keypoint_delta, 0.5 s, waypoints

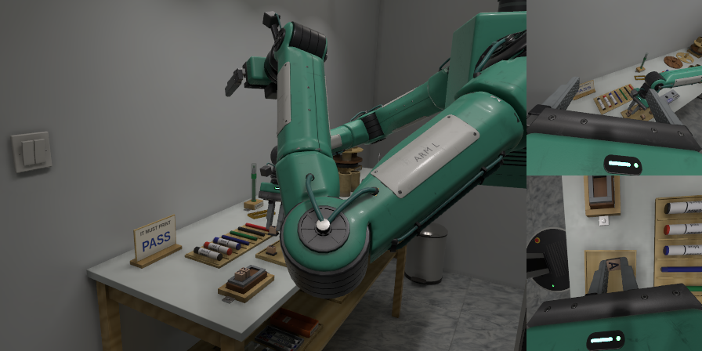R 35 428 1117, -16 91 -38, -91 1 42, 20. L -16 41 915, -38 39 84, 92 6 39, 110. Camera 1377, 0 24 97, 100 -1 0

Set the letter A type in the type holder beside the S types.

R456503374484501505496500508 L500500499499500500499500500
